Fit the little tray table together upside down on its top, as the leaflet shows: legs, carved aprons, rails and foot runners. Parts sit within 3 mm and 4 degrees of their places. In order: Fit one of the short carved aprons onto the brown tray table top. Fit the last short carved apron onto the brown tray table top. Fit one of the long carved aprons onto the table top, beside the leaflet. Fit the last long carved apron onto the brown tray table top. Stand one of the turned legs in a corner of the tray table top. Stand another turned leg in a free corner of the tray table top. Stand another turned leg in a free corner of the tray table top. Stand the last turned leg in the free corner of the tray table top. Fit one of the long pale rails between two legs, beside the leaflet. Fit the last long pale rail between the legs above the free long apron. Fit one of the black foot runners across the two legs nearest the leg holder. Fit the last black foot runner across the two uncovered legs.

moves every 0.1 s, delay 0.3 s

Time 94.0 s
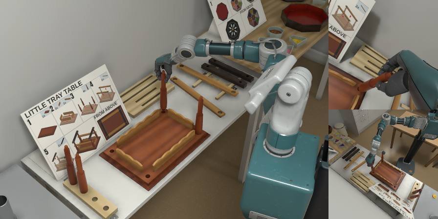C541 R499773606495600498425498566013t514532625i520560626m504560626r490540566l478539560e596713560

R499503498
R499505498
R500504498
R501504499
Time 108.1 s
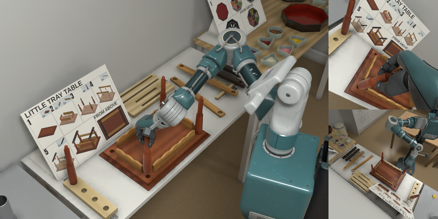C541 R484773513500600500425500566012t516532625i521559625m505560625r490540566l478539560e558700554

R501504498
R501505498
R500504498
R500504499
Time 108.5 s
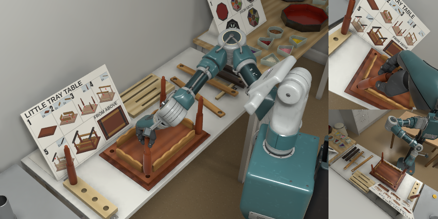C541 R484774513500600500425500566012t516532625i521559625m505560625r490540566l478539560e558700554

R500504499
R501504500
R501505500
R501506499
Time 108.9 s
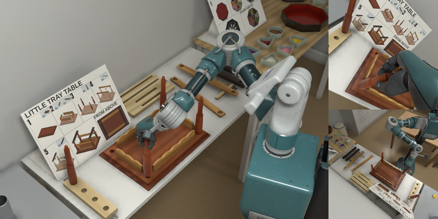C541 R484776513500600500425500566012t516532625i521559625m505560625r490540566l478539560e558701554

R501506498
hold
hold
hold
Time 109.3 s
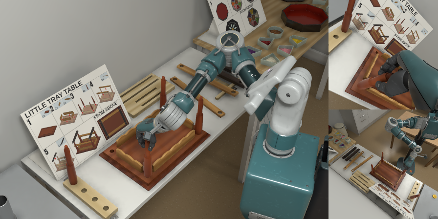C541 R485778513500600500425500566012t516532625i521559625m505560625r490540566l478539560e557703554

R501501499
R500504499
R500505499
R500503498
R501501498
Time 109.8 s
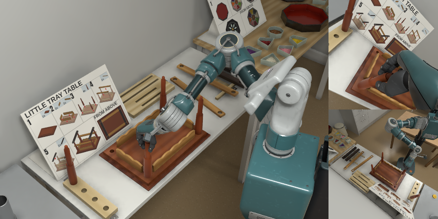C541 R485779513500600500425500566012t516532625i521559625m505560625r490540566l478539560e557703554

hold
hold
hold
Rt498491500i499504500m500504500
